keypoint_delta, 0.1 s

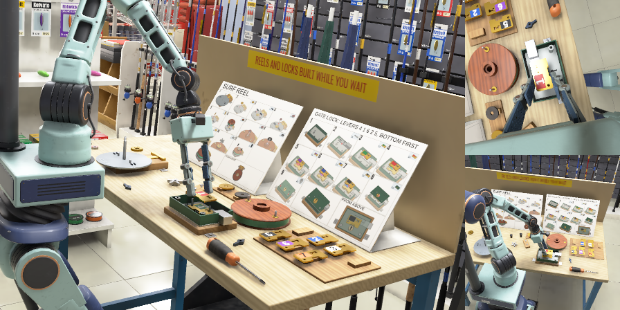R -36 535 1594, 22 93 -30, -81 0 -58, 41. Base. Camera 1480, 3 27 96, 100 -9 0

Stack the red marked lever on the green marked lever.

R499502499492500494511500508 B500500500
